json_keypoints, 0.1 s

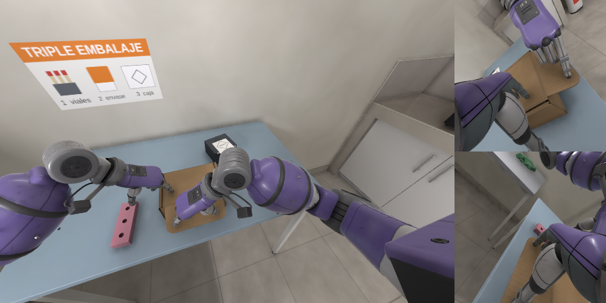R 351 5 97, 16 0 -99, 0 100 0, 72, tips 15 -13 123, 15 106 123, 6 43 75, -10 40 66. L 444 114 121, 13 11 -99, -17 98 8, 67, tips 15 12 123, 15 -96 126, 6 -44 74, -10 -40 66. Base. Camera 139 -24 529, 71 -22 -67, -29 -96 0
{"right": {"points": [332.4, 5.0, 215.3, 351.1, -41.5, 96.9, 351.3, 50.8, 96.6], "thumb": [14.8, -12.7, 122.7], "index": [15.3, 105.9, 123.2], "middle": [5.9, 43.3, 74.8], "ring": [-10.0, 40.1, 66.2]}, "left": {"points": [428.3, 101.4, 239.1, 437.0, 156.8, 124.4, 451.5, 71.4, 117.2], "thumb": [14.9, 12.3, 122.5], "index": [15.3, -95.6, 126.4], "middle": [6.3, -43.8, 74.3], "ring": [-10.1, -40.4, 65.9]}, "base": [0.0, 0.0, 0.000]}

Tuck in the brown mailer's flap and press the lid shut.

{"right": {"points": [333.4, 4.1, 198.2, 357.0, -42.1, 80.6, 357.3, 50.1, 80.5], "thumb": [14.7, -12.1, 122.9], "index": [15.3, 105.8, 123.3], "middle": [5.8, 43.5, 75.2], "ring": [-10.1, 40.0, 66.3]}, "left": {"points": [430.0, 101.4, 237.6, 438.5, 157.0, 123.0, 453.1, 71.7, 115.7], "thumb": [14.9, 12.2, 122.5], "index": [15.0, -96.2, 125.8], "middle": [6.3, -43.9, 73.8], "ring": [-10.1, -40.4, 65.4]}, "base": [0.0, 0.1, 0.000]}
